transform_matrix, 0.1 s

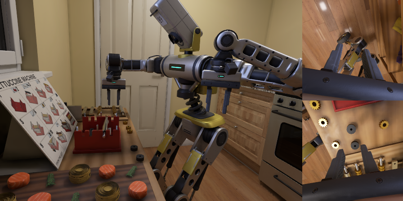R 385 -139 123, 0 -2 -100, 94 -35 1, 32. L 220 340 197, 0 0 -100, 64 -77 0, 40. Base. Camera 709 703 341, -53 -82 -22, -84 54 5
right matrix: 0.349 0.937 -0.001 0.385 0.937 -0.349 -0.023 -0.139 -0.022 0.007 -1.000 0.123; gripper: 0.032
left matrix: 0.767 0.641 0.001 0.220 0.641 -0.767 -0.005 0.340 -0.002 0.005 -1.000 0.197; gripper: 0.040
base: 0.000 0.000 0.000

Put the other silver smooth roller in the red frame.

right matrix: 0.341 0.940 -0.025 0.347 0.940 -0.342 -0.018 -0.198 -0.026 -0.017 -1.000 0.115
left matrix: 0.767 0.641 0.002 0.220 0.641 -0.767 -0.003 0.340 0.000 0.003 -1.000 0.197
